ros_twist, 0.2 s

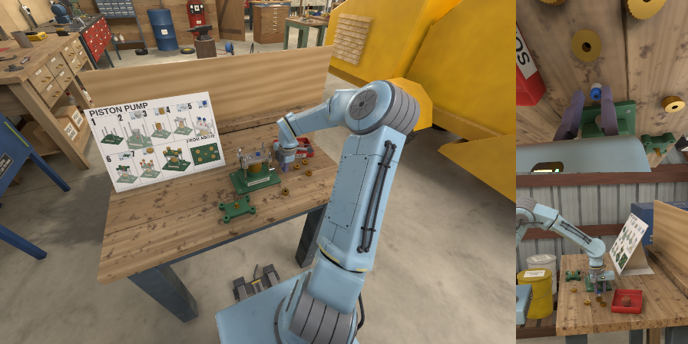R 530 -178 23, 0 -1 -100, -100 0 0, 26. Base. Camera 16 153 573, 67 -28 -69, -38 -92 0

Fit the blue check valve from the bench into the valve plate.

twist: {linear: {x: 0.000, y: 0.000, z: 0.000}, angular: {x: 0.00, y: 0.00, z: 0.00}}
gripper: {position: 0.008}
cmd_vel: {linear: {x: 0.000, y: 0.000}, angular: {z: 0.00}}
